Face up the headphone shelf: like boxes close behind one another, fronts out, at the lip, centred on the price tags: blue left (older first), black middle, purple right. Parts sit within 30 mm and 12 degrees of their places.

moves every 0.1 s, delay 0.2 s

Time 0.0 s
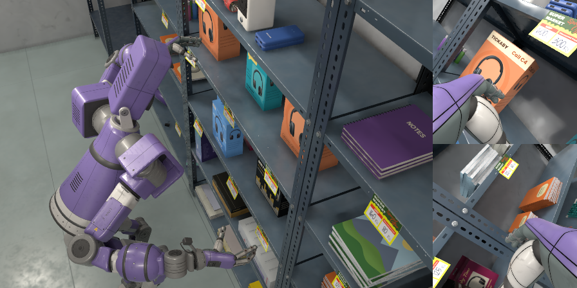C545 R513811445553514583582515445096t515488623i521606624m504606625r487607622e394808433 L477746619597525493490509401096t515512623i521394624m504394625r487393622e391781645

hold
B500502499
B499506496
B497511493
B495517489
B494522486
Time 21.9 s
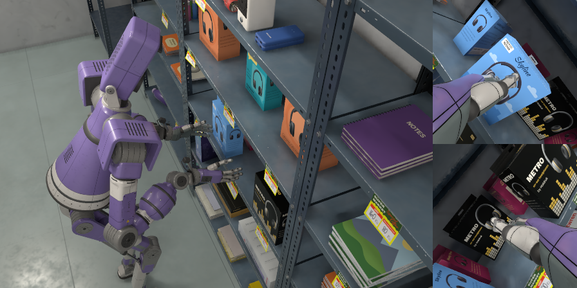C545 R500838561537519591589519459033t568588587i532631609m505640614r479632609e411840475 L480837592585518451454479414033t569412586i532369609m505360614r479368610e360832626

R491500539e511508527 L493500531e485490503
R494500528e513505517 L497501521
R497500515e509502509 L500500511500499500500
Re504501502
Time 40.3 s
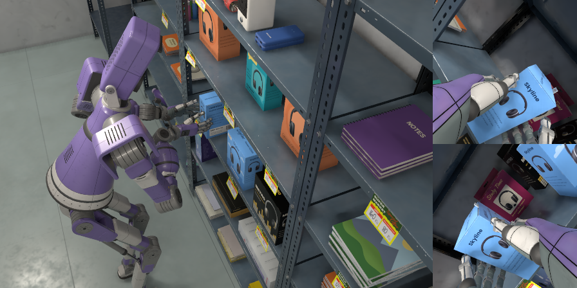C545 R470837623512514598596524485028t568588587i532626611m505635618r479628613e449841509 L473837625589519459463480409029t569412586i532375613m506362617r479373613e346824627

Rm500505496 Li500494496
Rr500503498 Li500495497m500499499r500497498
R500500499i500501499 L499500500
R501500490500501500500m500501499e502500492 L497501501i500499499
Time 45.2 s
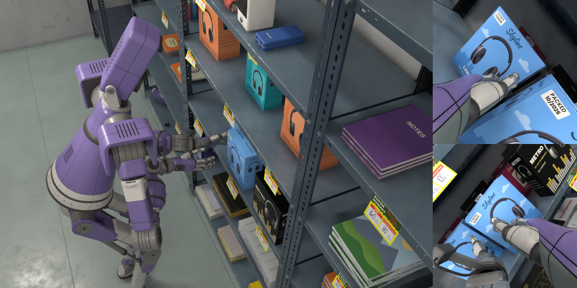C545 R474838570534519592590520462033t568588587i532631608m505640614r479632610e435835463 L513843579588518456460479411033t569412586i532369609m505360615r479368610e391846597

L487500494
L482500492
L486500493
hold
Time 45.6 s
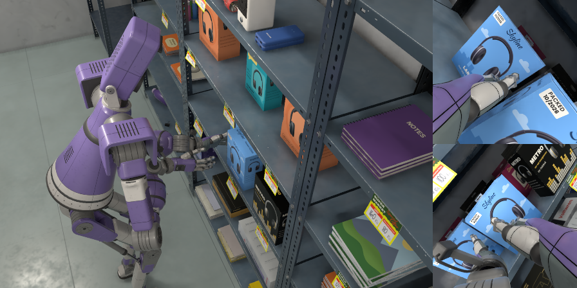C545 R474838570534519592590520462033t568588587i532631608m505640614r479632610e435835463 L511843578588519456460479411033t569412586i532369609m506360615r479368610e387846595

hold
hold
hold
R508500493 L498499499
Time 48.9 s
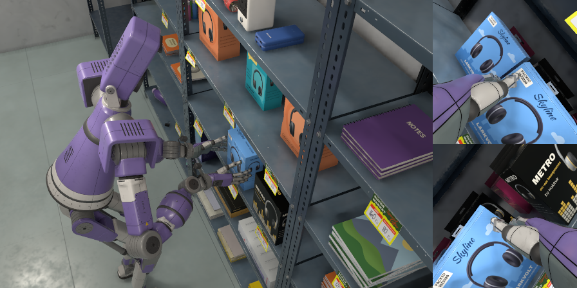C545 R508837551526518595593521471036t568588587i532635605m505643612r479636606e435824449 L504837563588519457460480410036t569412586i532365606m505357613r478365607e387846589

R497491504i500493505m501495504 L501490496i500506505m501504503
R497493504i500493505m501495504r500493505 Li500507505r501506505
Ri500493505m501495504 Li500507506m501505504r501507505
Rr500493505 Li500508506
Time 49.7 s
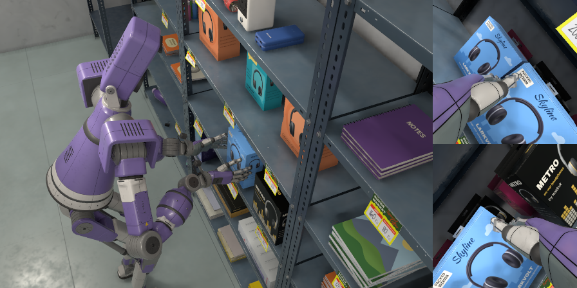C545 R508833551527518595593521470034t568588587i532633607m505641614r479633608e435824449 L504833564588519457461480410034t569412586i532367607m505359614r479367608e388846589

R478499521i500492505r500493505 L483498511r502507505
R471498534r500493505 L476499523m501504503r501507506e474498527
R468499545i500492505r500493505e492526535 L473500534i499509506e470495539
R468498551e492528543 L474499541e469490545
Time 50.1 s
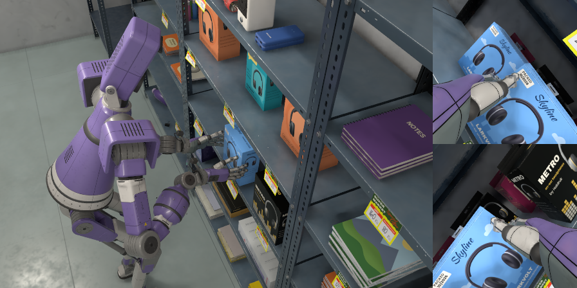C545 R502833558527518595593521470033t568588587i532632608m506640614r479633609e432830455 L498833571588520458461480410033t569412586i533368607m506359614r479367609e381846594

R469499555e491527549 L476499544m501504503r501508505e469486548
R471499556e490524552 L477499545i499509506e470481549
R472499556501497501500i500492506e488519553 L478499546e469476548
R472498557e487515554 L478499547i499509507e469471547
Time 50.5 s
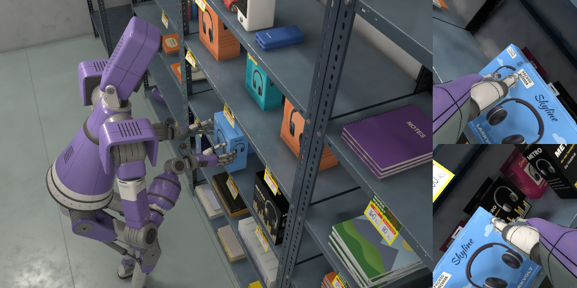C545 R492833578527518595593521469033t568588587i532631608m506640614r479633609e427841475 L488834591588520458461480410033t569412586i532368608m506360615r479368609e368840613

R473499556501497500500r500493506e487510552 L479498546499504499500m501503502
R474499556e487506551 L480498546
R473499557502497500500m501496503e488502550 L480498546e471466527
R473498557i499492506e498499547 L480499546e472469517
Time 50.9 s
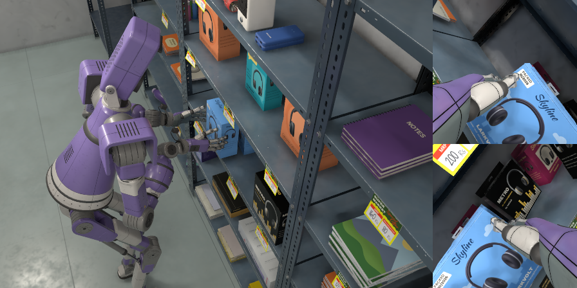C545 R483833600528519594592521468033t568588587i532632608m506640615r479633610e421846498 L479834613588520457460480410033t569412586i532369608m506360615r479368609e356827632

R474498557r501492505e514497544 L481498545e475470513
R477498556501497500500i500491506e527494542 L484498545499504499500e481472513
R480499555e533490543 L487498544i500510506m501502501e487473515
R487499551e533487541 L493498540e495477517
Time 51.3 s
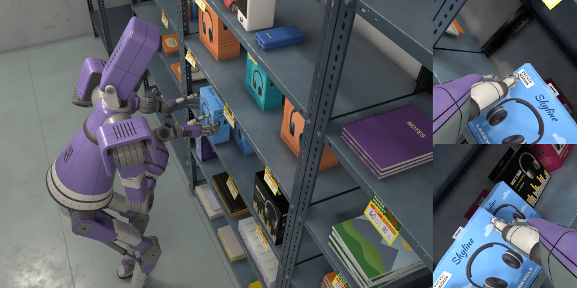C545 R476833622529518594592521467033t568588587i532632608m506640614r479633609e425844516 L471834635588520456460480411033t569412586i532368608m506360615r479368609e345815638

R495499547r501492505e532484537 L501498536e504484517
R506498544e536481535 L513498533e515490521
R517498541e540478531 L523498530499502498500i499510507e525494524
R527499540502495500500m501497503e545473530 L533498528m500502502r502507506
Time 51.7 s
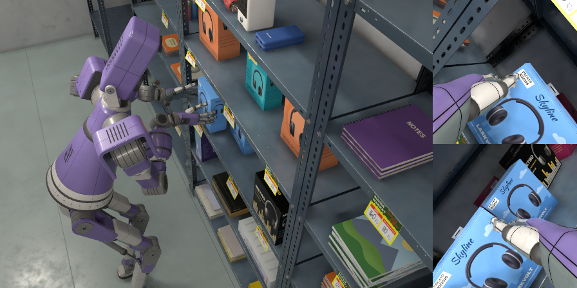C545 R476834640529518594592521467033t568588587i532631608m506640615r479632609e438838532 L471834653587520456460479411033t569412586i533368608m506360614r479368609e347808645

R531499537i500491505e543469526 L537498525500502499500
R527499530501495500500e534471521 L533500519500502499500
R519501522e523477515 L525502512i499511507
R509504514m501497502e514486509 L514505503r501508506
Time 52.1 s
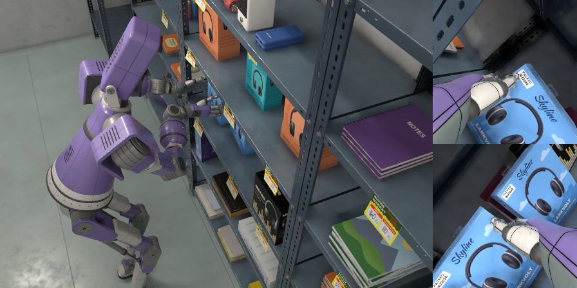C545 R489834653528518594593521469033t568588587i532631608m506640615r479632609e455827542 L485834665588519457461479410033t569412586i532368608m506359614r479367609e360807653

R501506509e508493504 L507506497
R496505506i500492506r501494504e503498501 L503507494r501508505
R496503504m500497501e500499500 L502504494
R498501501501497501500e501500498 L501501497500502499500
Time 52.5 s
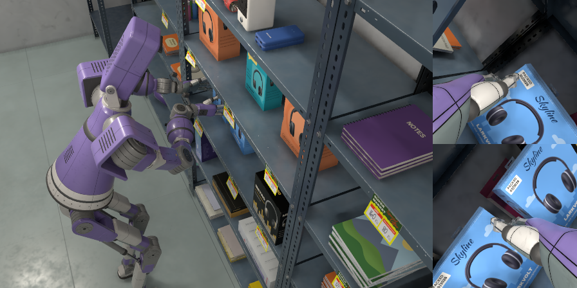C545 R493837655528518594593521469033t568588587i532631608m506640615r479632610e458824544 L488837668588519457461479410032t569412586i532369608m506360615r479368610e364809654

R501500498501498501500e504501496 L500501502500501499500
R503500494500500500500i499493505e506502494 L498501507500500500500i499508506m500500499
R504500491500501500500i499495504m499501500r500496503e506502493 L497500510500499500500m500498499r501504502
R504500493i499498502m499503499r499500501 L498499508i499502502r500500499
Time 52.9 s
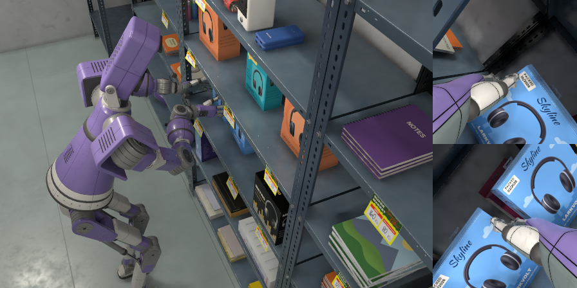C545 R493837653528518594593521469029t568588587i533626612m506637616r480628612e459824543 L487838670589519458462480410029t569412586i532375612m506362616r480373613e364809653

Ri500504497r499505497 Li500495497m500499499r499494496
Ri500506495m500501499r499506496 Li501492494r499493496
Ri500506495 Li501493495r499495497
R498500499 L498500499i500496497
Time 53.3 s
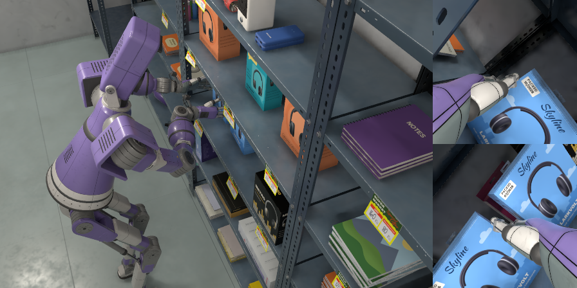C545 R494837651528518594592521468031t568588587i532627611m505640615r479630611e460824541 L487837672589519459463480409030t569412586i532373612m506360615r479370611e364808654

R490500493i500502499e502503494 L491500497
R481500486e502508488 L484500494500499500500i500499499
R479500478500499500500e504510481 L479500487
R482500471e507510476 L479500479
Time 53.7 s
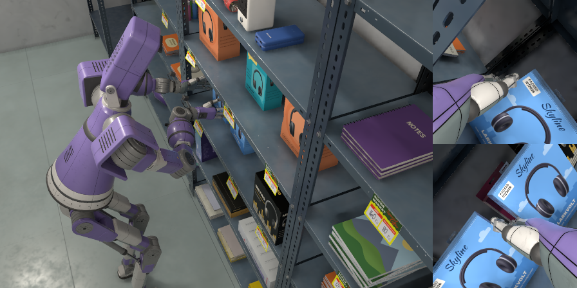C545 R490837649528518594593521468033t568588587i532631608m506640614r479632610e461826539 L484837671589519459463480409033t569412586i532369609m506360614r479368610e361808653

R492500463500501500500e504514467 L489500468
R502501456e494522458 L499501458500501500500
R512500454500502500500e488524453 L509500453
R518500452500503499500 L516500451500502500500
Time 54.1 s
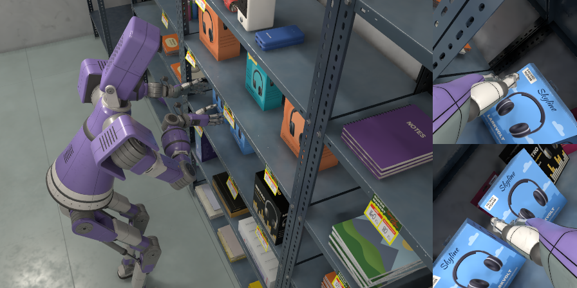C545 R485837634528519594592521468033t568588587i532631608m506640614r479632610e461832526 L478838659589519460463480409033t569412586i532369608m506360614r479368609e353812646

R521500453500503499500 L521499451
R523500455500503500500 L522499452
R523501458500503500500e492507460 L523500454500501500500
R522500463e480510465 L524500458
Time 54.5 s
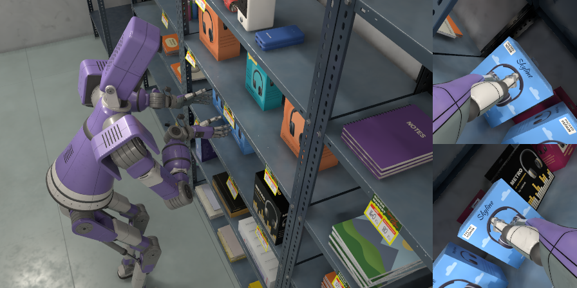C545 R493837614532519593591521464033t568588587i532631608m506640614r479632610e460837506 L485837637589520458462480410033t569412586i532369608m506360614r479368609e358824638

R519500472500502499500e480509474 L521500467500501500500
R516500481500502499500e486505485 L517500477500501500500
R510500490500502500500e492502493 L509500488
L503500496
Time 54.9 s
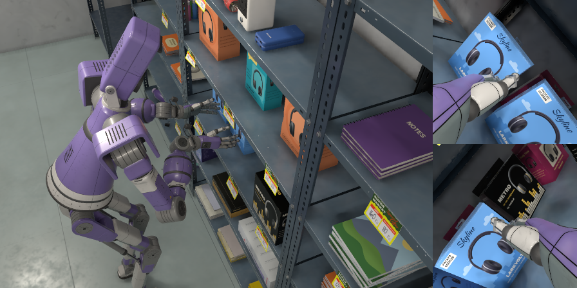C545 R501837601535519592590520462033t568588587i532631608m506640614r479632610e452840495 L493837623588520457461480410033t569412586i532369608m506360614r479368609e367833630

L500501500
hold
hold
hold
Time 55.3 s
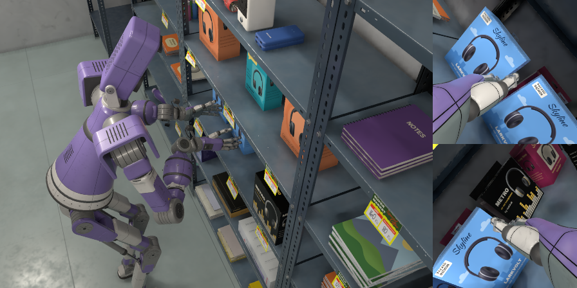C545 R502837600536519591590520461033t568588587i532631608m506640614r479632610e451840494 L493837621588520457461480410033t569412586i532369608m506360614r479368609e368833629

L500500501
hold
L500500501
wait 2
R507500498e496502500 L507500495500501500500
R514500496500501500500e494503501 L516500491
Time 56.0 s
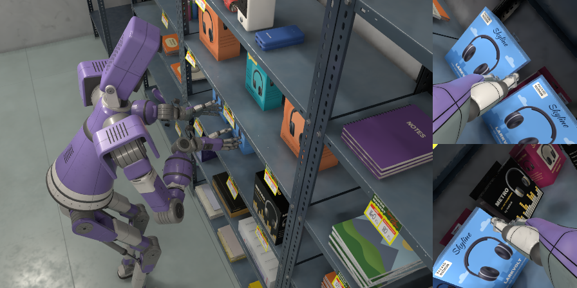C545 R502837600536519591590520461033t568588587i532631608m506640614r479632610e451840495 L493837622588519457461480410033t569412586i532369608m506360614r479368609e368833630

R521501500500502500500 L524500492
R523500507500502500500 L526500497e527504501
R521500511 L525500502500501500500
R515500512499501500500 L521500504
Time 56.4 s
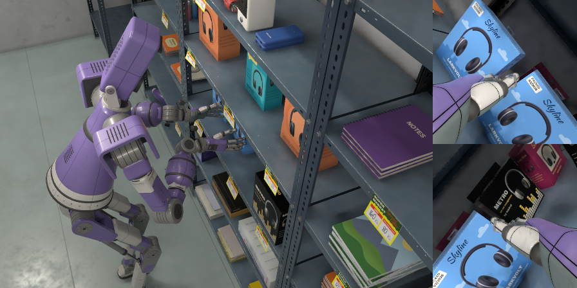C545 R509837600537519591589520459033t568588587i532631608m506640614r479632610e451840497 L502837618588519456460480411033t569412586i532369608m506360614r479368609e377836628

R506500511500500500500 L513500498499502500500
R499499510501498500500 L506499492499502499500
R495499508501497500500 L502499491499503499500
R495499507 L502499491
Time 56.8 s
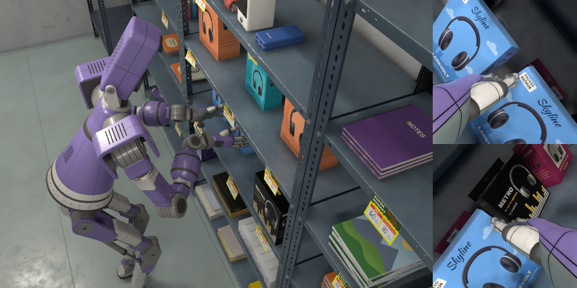C545 R513837604537519591589520460033t568588587i532631608m506640614r479632609e453840501 L508837618587519454457480412033t569412586i532369608m506360614r479368609e383836629

R496499506500498500500 L502499494500502500500
R497498504i500496503r501497502 L501498495i500503503
R497495503r501495503 L501495496i500505504m500502503r500504504
R498492503i500494504m500497503r501495504 L501492496m500503503r501505504
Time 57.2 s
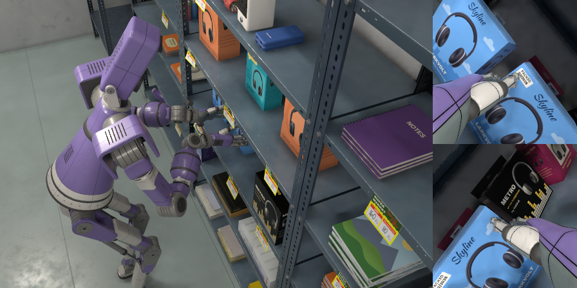C545 R512837605536519591590520460036t568588587i532635606m505643612r478635607e453840502 L508837616586519453457480412036t569412586i532365605m506357612r479364607e383836629

R498490504i501494505m500496503r501495504 L501490496i500507505m500504504r501506505
R497490504i501493505r501494504e506498501 L501491496i500507505r501507505
Rm501496503r501494505 L501494496i500507505m500504503
R497497504i500492506m501496504r501493505 Lr501507505
